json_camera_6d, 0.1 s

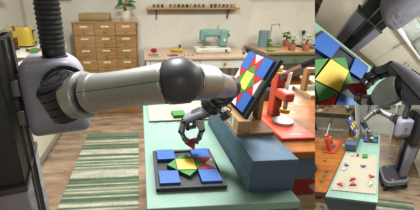R 106 110 800, 0 93 36, -97 -8 22, 17, tips 12 23 104, 21 53 105, 5 52 105, -8 36 47. Base. Camera 1269, 0 -93 -36
{"arm": {"position": [0.106, 0.110, 0.800], "rotation": [-0.240, 0.348, -0.906, -0.971, -0.084, 0.225], "gripper": 0.017, "thumb": [0.012, 0.023, 0.104], "index": [0.021, 0.053, 0.105], "middle": [0.005, 0.052, 0.105], "ring": [-0.008, 0.036, 0.047]}, "base": [0.000, 0.000, 0.000]}

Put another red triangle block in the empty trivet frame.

{"arm": {"position": [0.106, 0.109, 0.802], "rotation": [-0.227, 0.349, -0.909, -0.974, -0.079, 0.213], "gripper": 0.003, "thumb": [0.013, 0.034, 0.101], "index": [0.019, 0.046, 0.103], "middle": [0.005, 0.046, 0.103], "ring": [-0.008, 0.036, 0.047]}, "base": [0.000, 0.000, 0.000]}
